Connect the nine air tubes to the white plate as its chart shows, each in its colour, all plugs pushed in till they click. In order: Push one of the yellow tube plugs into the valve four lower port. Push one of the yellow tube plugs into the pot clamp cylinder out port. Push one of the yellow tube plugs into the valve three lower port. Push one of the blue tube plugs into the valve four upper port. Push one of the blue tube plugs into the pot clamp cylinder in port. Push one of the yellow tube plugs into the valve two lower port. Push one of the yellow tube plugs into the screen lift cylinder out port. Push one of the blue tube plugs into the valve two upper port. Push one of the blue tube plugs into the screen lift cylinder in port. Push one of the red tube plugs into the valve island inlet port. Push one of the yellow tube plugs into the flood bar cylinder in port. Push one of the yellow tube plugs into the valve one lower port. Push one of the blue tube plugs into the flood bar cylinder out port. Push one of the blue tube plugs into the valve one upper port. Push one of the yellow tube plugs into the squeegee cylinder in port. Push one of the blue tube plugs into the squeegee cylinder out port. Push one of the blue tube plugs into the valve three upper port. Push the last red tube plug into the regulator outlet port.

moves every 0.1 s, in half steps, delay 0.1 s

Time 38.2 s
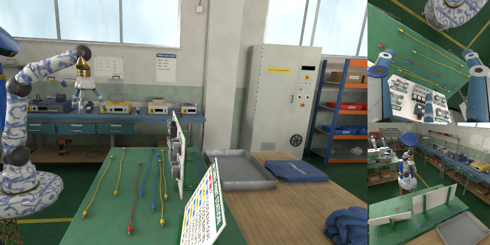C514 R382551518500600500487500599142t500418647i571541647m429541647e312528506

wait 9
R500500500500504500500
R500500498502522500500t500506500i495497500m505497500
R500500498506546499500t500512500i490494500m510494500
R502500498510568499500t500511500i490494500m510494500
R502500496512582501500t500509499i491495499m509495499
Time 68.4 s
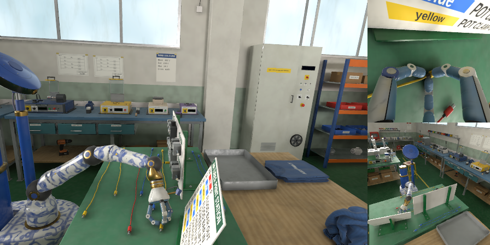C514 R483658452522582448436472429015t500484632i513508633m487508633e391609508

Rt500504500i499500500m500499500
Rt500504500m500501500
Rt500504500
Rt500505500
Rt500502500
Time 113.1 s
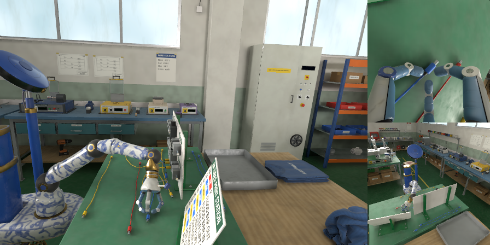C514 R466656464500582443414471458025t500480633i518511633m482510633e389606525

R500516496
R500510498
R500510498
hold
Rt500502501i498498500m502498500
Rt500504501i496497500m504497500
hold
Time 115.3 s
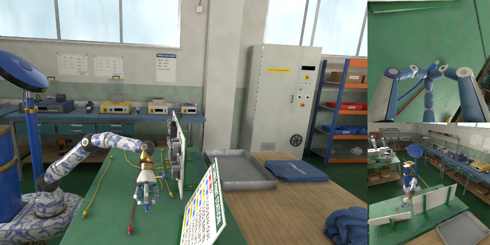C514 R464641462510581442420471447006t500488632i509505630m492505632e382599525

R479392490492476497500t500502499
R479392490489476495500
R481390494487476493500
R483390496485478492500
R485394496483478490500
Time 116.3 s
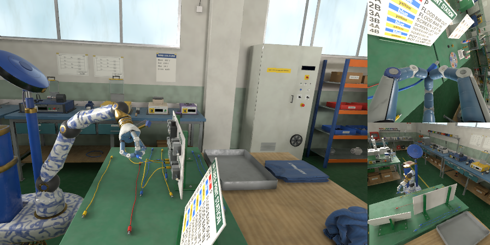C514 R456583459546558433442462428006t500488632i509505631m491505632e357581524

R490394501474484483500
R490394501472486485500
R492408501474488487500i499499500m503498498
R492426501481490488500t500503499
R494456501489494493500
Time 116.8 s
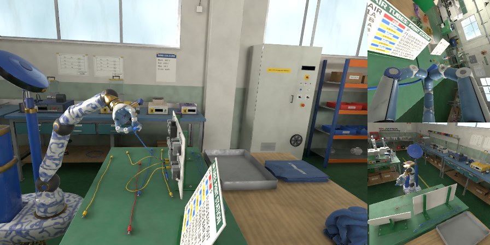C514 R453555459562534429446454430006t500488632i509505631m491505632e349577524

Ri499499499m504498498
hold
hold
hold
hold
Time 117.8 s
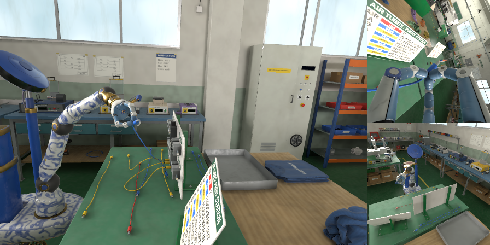C514 R453552460564531429446452430005t500488633i508505630m492505633e348577524

hold
hold
hold
hold
hold
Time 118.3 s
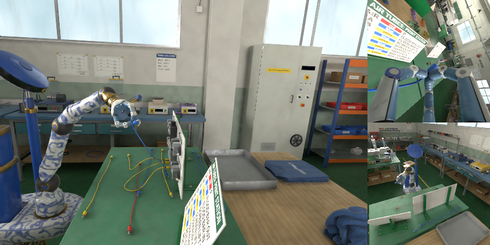C514 R453552460564531429446452430005t500488633i508505630m492505633e348577524

hold
hold
hold
hold
hold
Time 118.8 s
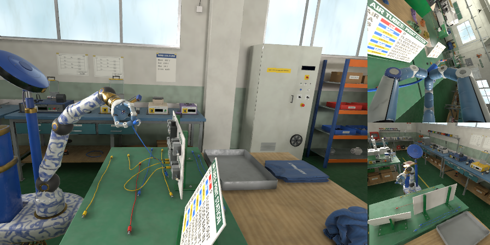C514 R453552460564531429446452430005t500488633i508505630m492505633e348577524

hold
hold
hold
hold
hold
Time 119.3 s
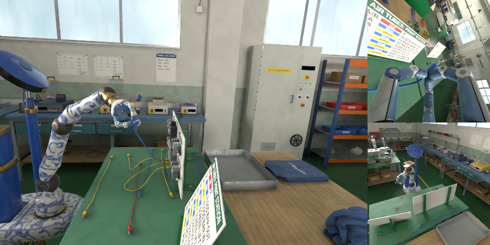C514 R453552460564531429446452430005t500488633i508505630m492505633e348577524

hold
hold
hold
hold
hold
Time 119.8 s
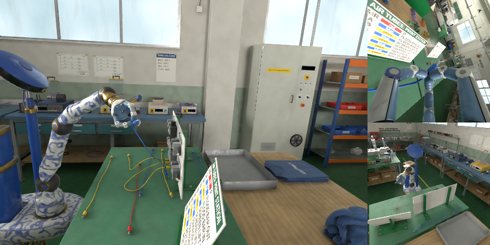C514 R453552460564531429446452430005t500488633i508505630m492505633e348577524

hold
hold
hold
hold
R488490481496502496500
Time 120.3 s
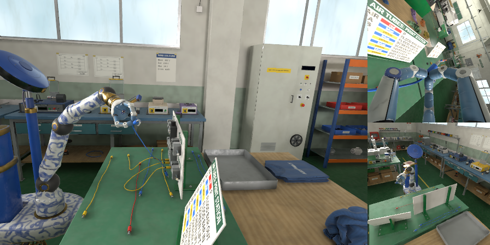C514 R453552460564531429446452430005t500488633i508505630m492505633e348577524

R475478461493506495500
R464472448491508495500
R464470446489510495500
R459468444489510493500
R459468442489508491500
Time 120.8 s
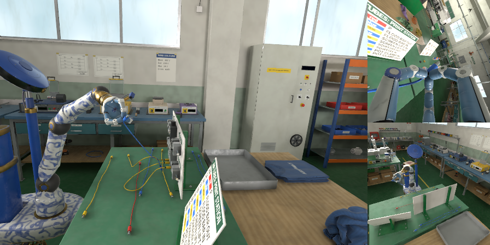C514 R446546448560523424440450438005t500488633i508505630m492505633e345576522

R459468442489508491500
R461468442489508493500
R463468444489508493500
R461468442489508491500
R461468442489508491500
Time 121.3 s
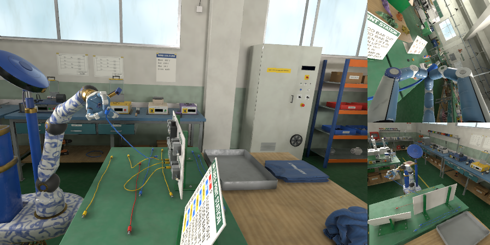C514 R435537433556511418432449447005t500489633i508505630m492505633e342575519

R461468444489508493500
R461470442487508491500
R461470442487508491500i500500501m503497498
R464472448489506493500
R471474457491506493500
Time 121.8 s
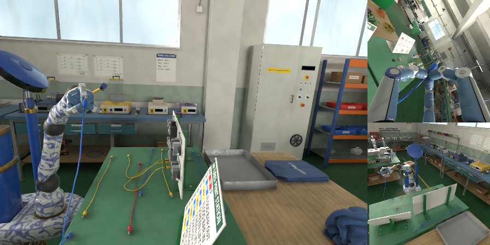C514 R424528417550499414425450457004t500489632i508504630m492506633e342576516

R481484474
hold
hold
hold
hold
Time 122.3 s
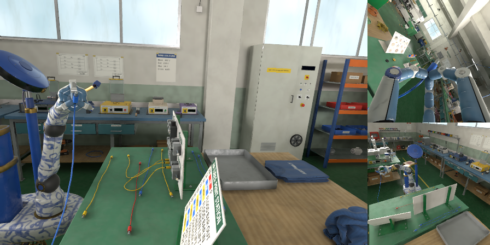C514 R421526413548495413423450460004t500489633i508504630m492506633e343576514

hold
hold
hold
hold
hold
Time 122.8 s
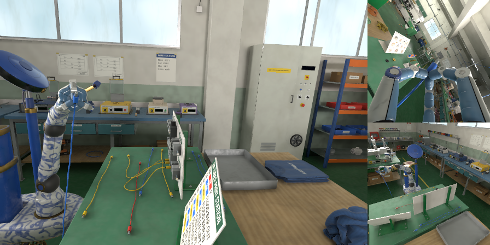C514 R421526413548495413423450460004t500489633i508504630m492506633e343576514

hold
hold
hold
hold
hold
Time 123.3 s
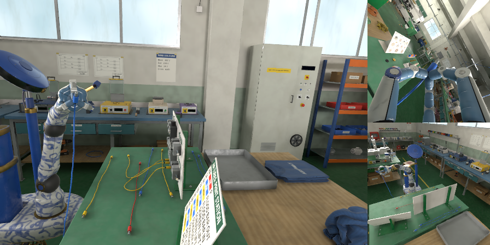C514 R421526413548495413423450460004t500489633i508504630m492506633e343576514

hold
hold
hold
hold
hold
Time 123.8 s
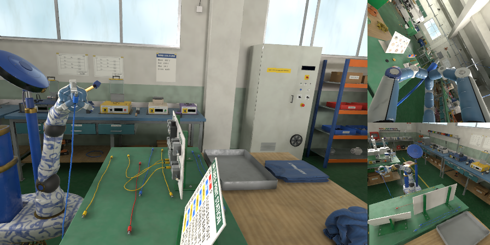C514 R421526413548495413423450460004t500489633i508504630m492506633e343576514

hold
hold
hold
hold
hold
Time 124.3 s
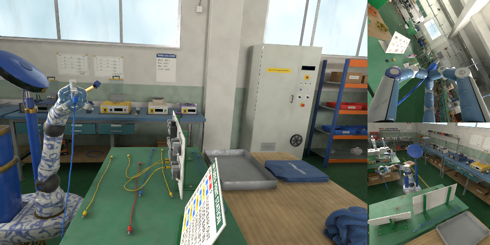C514 R421526413548495413423450460004t500489633i508504630m492506633e343576514

hold
hold
hold
hold
hold
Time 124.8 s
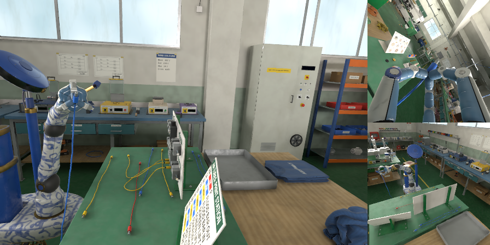C514 R421526413548495413423450460004t500489633i508504630m492506633e343576514

hold
hold
hold
hold
hold
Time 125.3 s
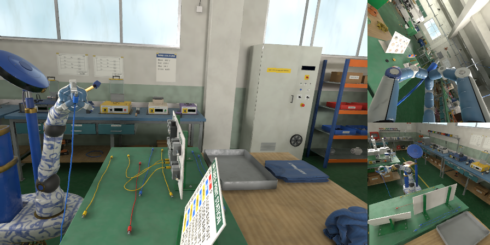C514 R421526413548495413423450460004t500489633i508504630m492506633e343576514

hold
hold
hold
hold
hold
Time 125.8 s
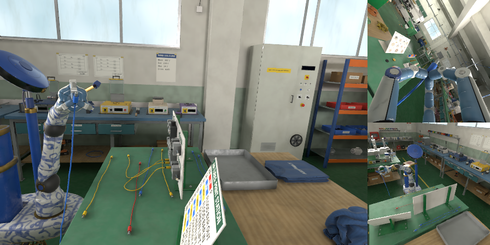C514 R421526413548495413423450460004t500489633i508504630m492506633e343576514

hold
hold
hold
hold
hold
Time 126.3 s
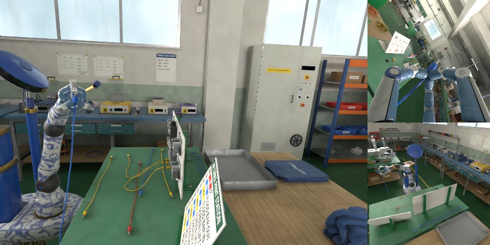C514 R421526413548495413423450460004t500489633i508504630m492506633e343576514

hold
hold
hold
hold
hold
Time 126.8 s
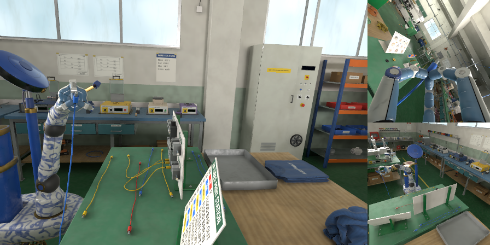C514 R421526413548495413423450460004t500489633i508504630m492506633e343576514

hold
hold
hold
hold
hold
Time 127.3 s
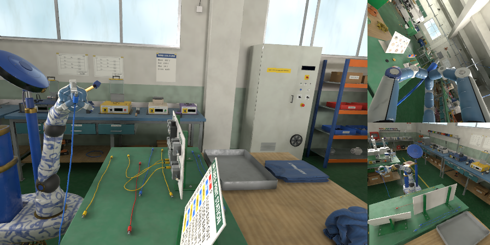C514 R421526413548495413423450460004t500489633i508504630m492506633e343576514

R483480510498492498500
R464460522496486496500
R449448528493482495500
R453448530491480495500
R455444531491478493500
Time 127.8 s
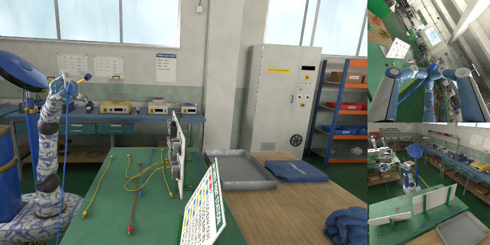C514 R414517417557490418426451454004t500489633i508504630m492506633e336574514

R462442535491478493500
R476444535491478491500
R490446533491478491500
R501460526491484493500
R510474519493488495500t500503498i499500500m504497497
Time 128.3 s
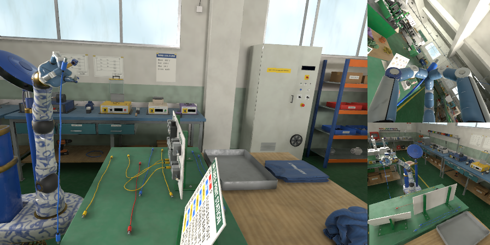C514 R408502426570480432432451445004t500489633i508504630m492506633e329573515

R525476523495486495500m503497497
R540476530495484495500t500502499i500500501
R552484534495484495500
R558492533496484496500
R562498533498484498500
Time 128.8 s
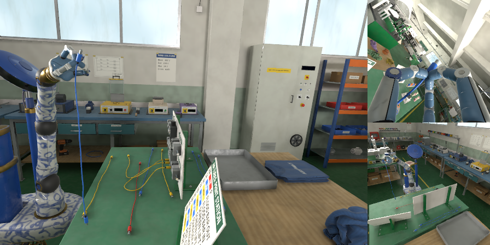C514 R417497434577474442438452438003t500489633i507504631m492506633e334574512

R566504531500486500500
R564508531500488500500
R562508529498488498500
R562508529498488498500
R553506524500490498500
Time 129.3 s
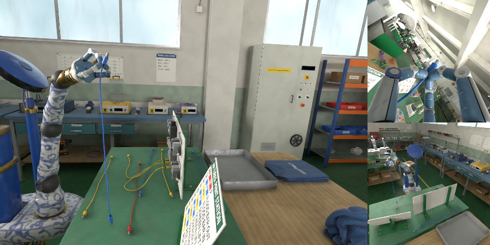C514 R434499442583473452445452432003t500489633i507504631m492506633e342576510

R532504514
R511500505
hold
hold
hold
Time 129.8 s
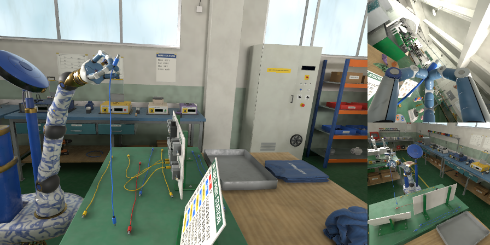C514 R440499445585472455447452430003t500489633i507504631m492506633e346578509

hold
hold
hold
hold
hold
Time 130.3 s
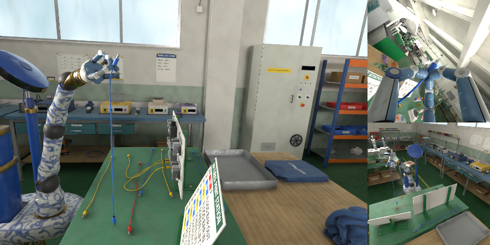C514 R440499445585472455447452430003t500489633i507504631m492506633e346578509

R503524512500500504500
R507552525501498508500
R508572553504498514500
R514584569507498521500
R516590583507496525500t500503498i499500499m504497497
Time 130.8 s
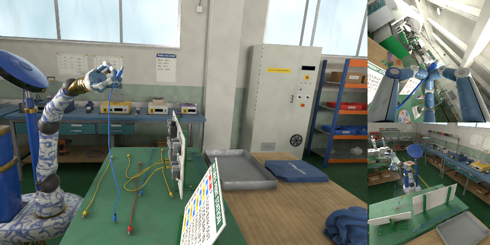C514 R442511453587479455451450429003t500489633i507504631m492506633e336574516

R516590583505494528500
R516588583505494528500
R516590585507494529500m504496497
R516588583507494527500
R516588583507492527500
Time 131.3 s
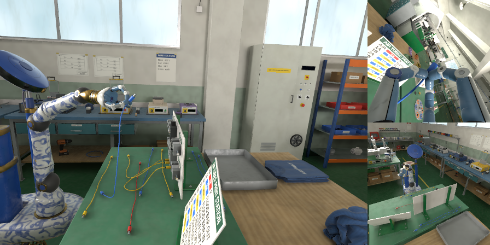C514 R446536475591502459467444424003t500489632i507504630m492506633e320573520

R518588583507492527500
R518590585507492527500
R516588583507490525500
R516588583507490525500
R518588583507490525500
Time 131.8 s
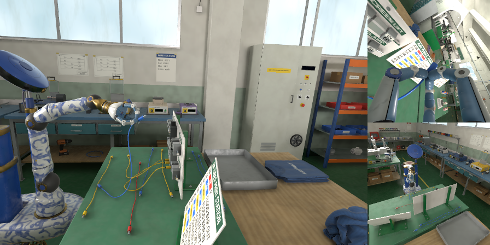C514 R450560498591525467486443419003t500489632i507504630m492506633e316573522

R518588583507488525500
R516590583507488523500
R517588581507488523500
R518588583509488523500
R518588583509486523500
